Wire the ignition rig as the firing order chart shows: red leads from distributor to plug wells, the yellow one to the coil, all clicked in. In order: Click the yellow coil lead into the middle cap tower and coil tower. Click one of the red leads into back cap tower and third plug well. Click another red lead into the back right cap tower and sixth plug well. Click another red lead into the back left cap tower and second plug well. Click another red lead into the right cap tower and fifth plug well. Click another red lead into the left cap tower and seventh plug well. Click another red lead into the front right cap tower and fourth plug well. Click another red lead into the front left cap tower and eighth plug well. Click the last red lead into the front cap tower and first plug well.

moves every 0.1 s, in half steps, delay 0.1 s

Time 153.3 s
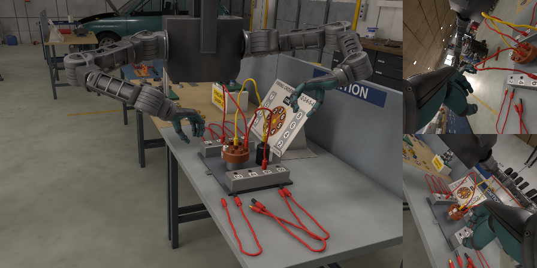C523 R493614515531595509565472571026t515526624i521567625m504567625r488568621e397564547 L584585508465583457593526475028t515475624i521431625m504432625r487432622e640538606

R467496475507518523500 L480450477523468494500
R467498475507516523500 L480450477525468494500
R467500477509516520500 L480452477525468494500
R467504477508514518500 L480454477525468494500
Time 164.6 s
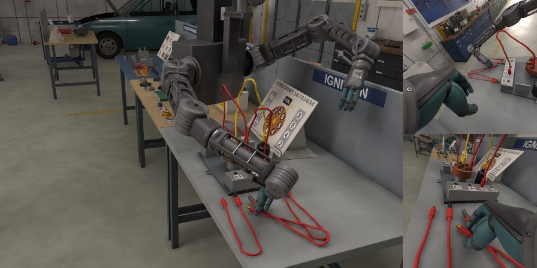C523 R552668491474596510530499595023t515527624i521567625m504561623r488562620e494596513 L635595552488599505541500591028t515475624i521431625m504432625r487432622e638538659

R490526503499500504500m500506503r500504501
R488528502m500508504r500505502
R489528504m500509503r499505502
R489528506m500509503r499505503
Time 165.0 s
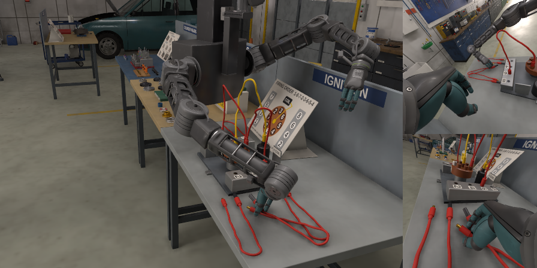C523 R551668490474596510530498595024t515527624i521567625m504563624r488565620e494596513 L635595552488599505541500591028t515475624i521431625m504432625r487432622e638538659

Rm500509503r499505503
Rm500509503r499505503 L499502504
Rr498505503
Rm499509503
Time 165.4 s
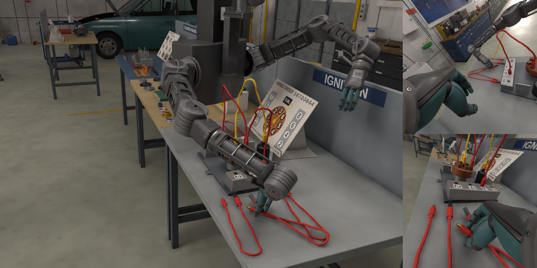C523 R551668490475596510530498595025t515527624i521567625m505565625r488566620e494596513 L635596552488599505541500591028t515475624i521431625m504432625r487432622e638539659

R490530509t500504500i500496500m499499501r499499502
Rm499497501r499498501
R490532509i500496500m500497500r500502501
Rt500503500i500496500m500497501
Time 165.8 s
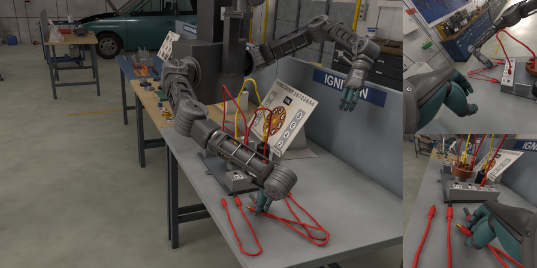C523 R551669491475596511530497595017t515530624i521563625m504561624r488563619e494596513 L635596552488599506541500591028t515475624i521431625m504432625r487432622e638539659

R487530500t500503500i500496500m500497501r499505502
R485530494i500501500
R484530489t500503501m500496501r499505502
R482528483t500503501m500495500r499504502
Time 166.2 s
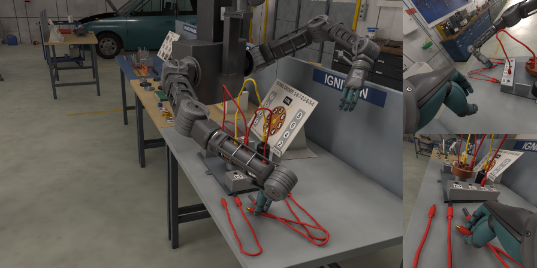C523 R551669489475596511530497595013t515533624i521563625m504559626r489568619e495597513 L635596552488599506541500591028t515475624i521431625m504432625r487432622e638539659

R480528485t500504500m500500499r499504502
Rm500501499r499504503
R484528497t500505499i500497500m500497499r499503502
Rt501507498i500495499m500494499
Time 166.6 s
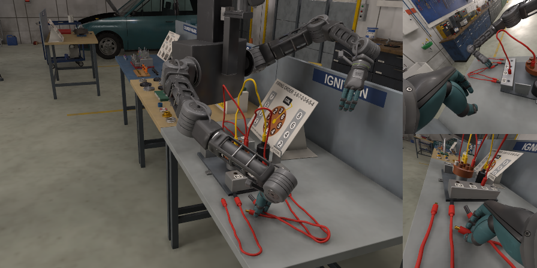C523 R551669487475596511530497595010t515537624i521563625m504560626r489576619e496597514 L635596552488599506541500591028t515475624i521431625m504432625r487432622e638539659

Rr499502502
hold
Rm500495498
R486526502
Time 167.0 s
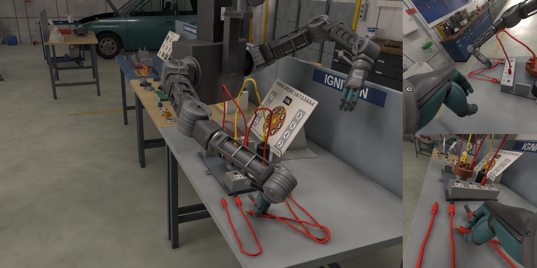C523 R550669487475596511530497595008t515538624i521562625m504559626r489577619e497597514 L635595552488599506541500591028t515475624i521431625m504432625r487432622e638539659

R489518506496492512500t500501499i500499500m500498499r499498503
R492510507496484514500t500494500i500502500m500504499r499494503
R495502510497480516500t500490500i500505500m500508499r499493503
R494498508499482515500t500490500m500508499r499493502
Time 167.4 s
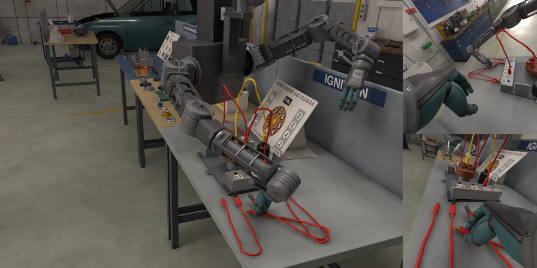C523 R551668488470595508521499598018t515531624i521565625m504563625r488570621e500597515 L635596553488599506541500591028t515475624i521431625m504432625r487432622e638539659

R489510506499488511500r500495502
R487526504498494507500t500497500r500496501
R486532502
R482536504m500503501
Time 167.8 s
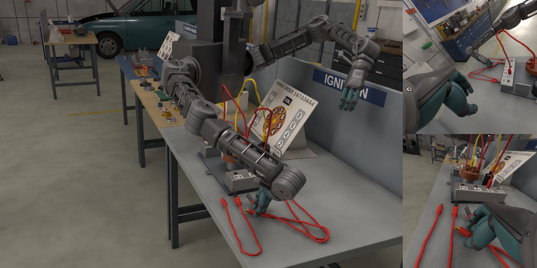C523 R550668488468594507516498599024t515527624i521567625m504565624r488567621e503597516 L635595552488599505541500591028t515475624i521431625m504432625r487432622e638538659

hold
Rm500504502r499499502
hold
Rr499500503
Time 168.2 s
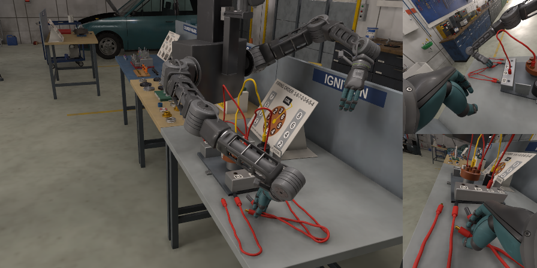C523 R550668488469595508516497599025t515526624i521567625m504565624r488566620e502597516 L635596552488599506541500591028t515475624i521431625m504432625r487432622e638539659

Rm500505502
R484534503t500504500i500496500m500497501r499502502
R484536503r499503501
Ri500495500m500496500
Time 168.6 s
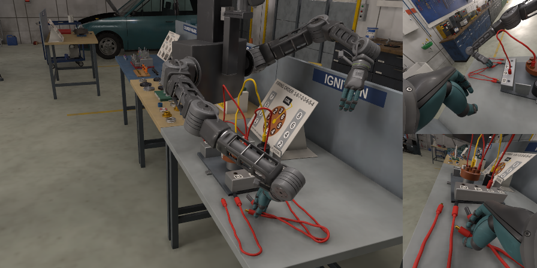C523 R550668488469595508516497599020t515529624i521564625m504564625r488567620e503597516 L635596552488599505541500591028t515475624i521431625m504432625r487432622e638539659

R484536503t500503500i500495500m500495500r499503502
Rt500503500i500495500r499504503
Ri500495500m499496500r499505503
Rt500503500i499500500m499495500
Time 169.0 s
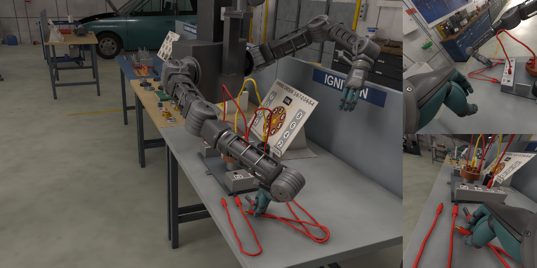C523 R550669488469595508516497599012t515532624i521559626m505560625r488568618e503597516 L635596552488599505541500591028t515475624i521431625m504432625r487432622e638539659

Rt500503500i500501500m499496500
R485528505t500503500m500495500r499505504
R484520503t500499500i500498500m501500500r499506504
R484516503t500506498i500494498m500498499r499505504
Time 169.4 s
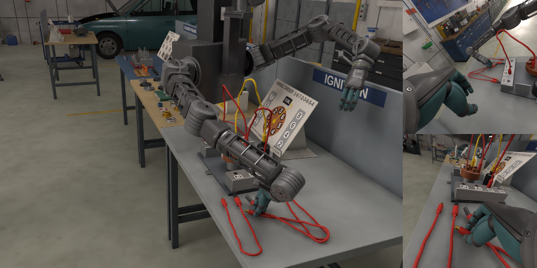C523 R550669488469595507516498599010t515534624i521560626m504556626r489568618e502597516 L635596552488599506541500591028t515475624i521431625m504432625r487432622e638539659

Rt500507498m500498499
hold
hold
hold
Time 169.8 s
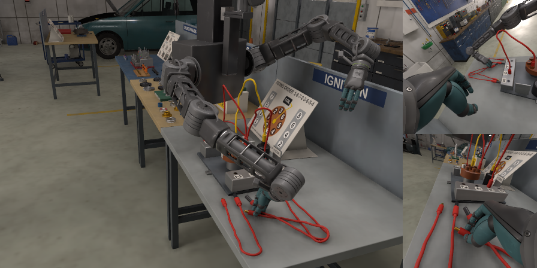C523 R550668488468595507517499599007t515535624i521558625m504556625r488568618e502597515 L635595552488599506541500591028t515475624i521431625m504432625r487432622e638539659

hold
R477500506
R465482507
R444468510r500503502
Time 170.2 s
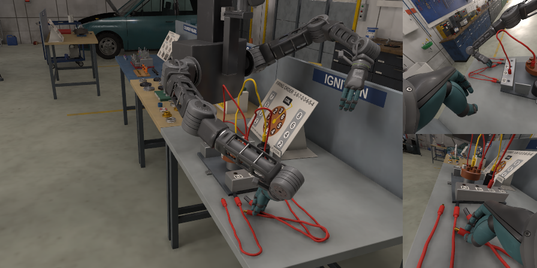C523 R547667489467594506517499599001t515539623i521555624m504555625r488570620e497595514 L635596553488599506541500591028t515475624i521431625m504432625r487432622e638539659

R430462512r500501501
R415464515t500502499i499498500m500499499
R405472518t500498502i500500502m500496501r500496500e387468489
R405480518m500496501r500495500
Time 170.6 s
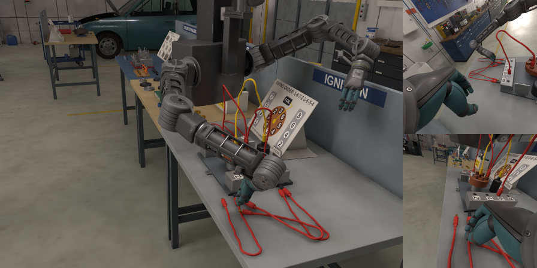C523 R528659492466594505517501599000t515540623i521554625m504553625r488570621e476589510 L634596553488599506541500591028t515475624i521431625m504432625r487432622e638539659

R415486515t500499502i500498501
R432492512t500503501i500496500r500496500
R449496510t500504500r500496500
R472500505t500504499i500497499m500499499r500490500
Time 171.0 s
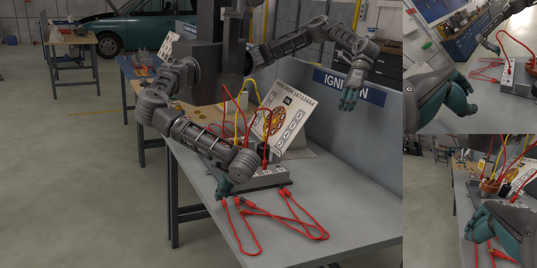C523 R516658494466594505517500599000t515540625i521552626m504550626r488565621e461586511 L634596553488599506541500591028t515475624i521431625m504432625r487432622e638539659

Rt501513495i499492497m500497498r500486500
Rt502517493i499489496m501495497
Rt501510496i499493497m500498498
R505502503497506499500t501504498i500497499m500502500r500501500 L500500500
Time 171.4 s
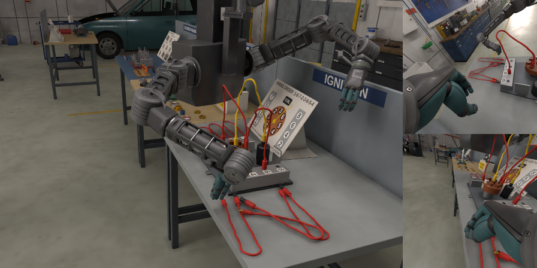C523 R515658494466594506517500599000t515543624i521551626m504549624r488552621e460586511 L635596553488599506541500591028t515475624i521431625m504432625r487432622e638539659

R510504505495512497500t500492500i500508501m500509501r499509501
R525502506492520496500t500483501i500514501m500513501r500511500
R540500506491526492500t500483501i501516500m500516501r500513500
R554498505491530490500i500511499m500512500
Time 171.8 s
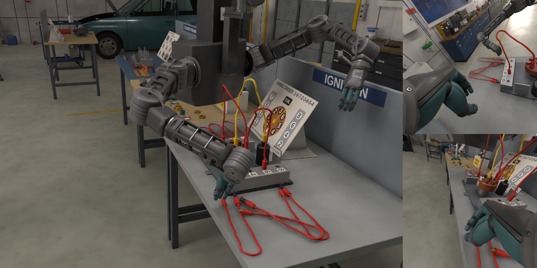C523 R520658495469595505529504596018t515530624i521563626m504561625r488562622e458586511 L635596553488599506541500591028t515475624i521431625m504432625r487432622e638539659

R561498505491534490500r500506500
R565500506492536490500r500503500
R565500506494536487500
R563502505496536487500
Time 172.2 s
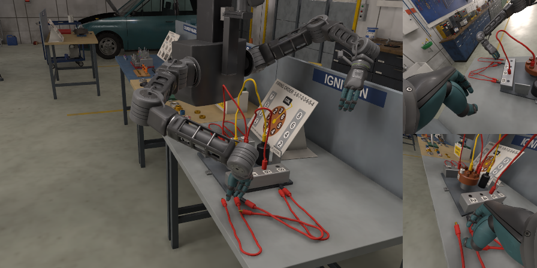C523 R533658497477597506551506586028t515525624i521568625m504568625r488569622e459587511 L635596553488599506541500591028t515475624i521431625m504432625r487432622e638539659

R561504505498538488500
R552508506499536490500
R545512508501532489500
R533516510501524491500
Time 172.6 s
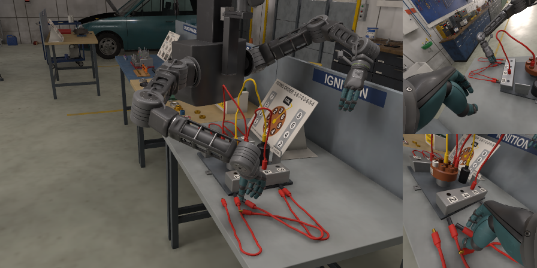C523 R544659498486599510571503570029t515525624i521568625m504568625r488569622e459588511 L635596553488599506541500591028t515475624i521431625m504432625r487432622e638539659

R520520510502518493500
R509514508501510496500
hold
hold
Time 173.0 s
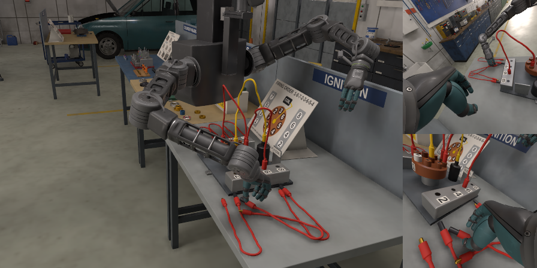C523 R547662500490599512577500564029t515525624i521568625m504568625r488569622e458589512 L635596553488599506541500591028t515475624i521431625m504432625r487432622e638539659

hold
hold
R508518499501494502500
R514532498503490503500
R511540501503490503500
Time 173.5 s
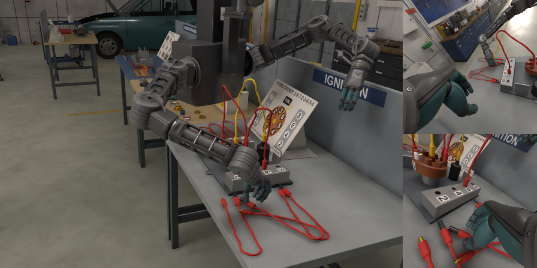C523 R548665500489599512575500567029t515525624i521568625m504568625r488569622e461591511 L634596553488599506541500591028t515475624i521431625m504432625r487432622e638539658

R503534503
R495528504
R496518501
R498512501
